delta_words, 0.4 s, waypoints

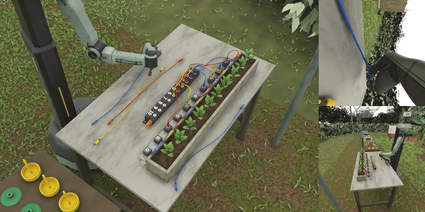R -6 1417 1604, 58 50 64, -73 -3 68, 0, tips 20 43 148, 21 70 150, 9 53 80, -14 50 71. Base. Camera 2270, 0 77 63, 100 0 0

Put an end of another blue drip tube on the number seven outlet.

R left 6 up 27 near 47 tipnear 1 cw 22 open 1t500507498i501493497m500500498r500501498 B500500500
